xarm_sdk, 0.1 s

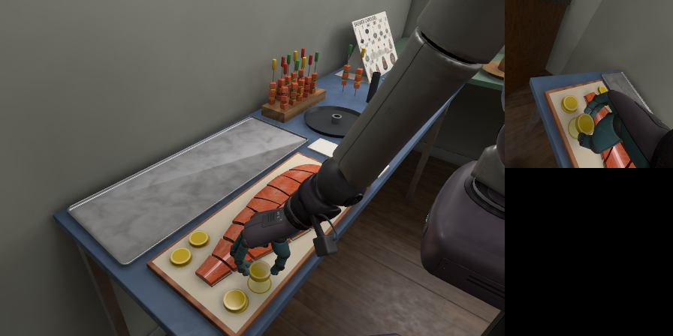R 367 278 64, 1 1 -100, 83 56 2, 38, tips 15 21 124, 24 73 125, 6 73 125, -10 42 59, -22 41 54. Base. Camera 139 600 571, 51 -64 -57, -77 -63 2
arm.set_servo_cartesian([367.0, 277.6, 64.4, 179.1, -0.2, 124.2])
arm.set_gripper_position(333)
arm.move_thumb(14.8, 20.7, 124.1)
arm.move_index(23.7, 73.2, 124.7)
arm.move_middle(6.3, 73.4, 124.9)
arm.move_ring(-10.3, 41.7, 59.1)
arm.move_little(-21.6, 40.9, 53.7)
base.move(0.0, 0.0, 0.0)

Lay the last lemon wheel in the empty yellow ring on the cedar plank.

arm.set_servo_cartesian([366.9, 277.7, 48.8, 179.1, -0.2, 124.1])
arm.set_gripper_position(202)
arm.move_thumb(15.0, 26.2, 123.3)
arm.move_index(23.5, 70.6, 124.3)
arm.move_middle(6.2, 70.8, 124.2)
arm.move_ring(-10.5, 42.0, 58.9)
arm.move_little(-21.1, 40.4, 54.0)
base.move(0.1, 0.0, 0.0)
